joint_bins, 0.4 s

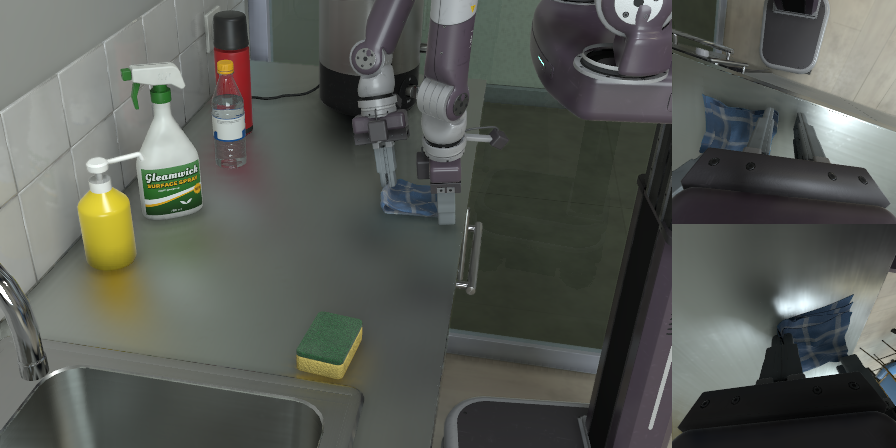R joints -20 43 59 55 37 32 -98, 387 7 22, -19 28 -94, -98 6 21, 4. L joints -8 19 79 79 59 13 -51, 284 117 26, -11 -17 -98, 0 98 -17, 30. Torso joints 911. Camera 373 1332 709, 7 -86 -51, -100 -9 1

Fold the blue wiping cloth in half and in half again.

128 128 128 128 128 128 128 16 132 111 124 143 113 130 119 123 128
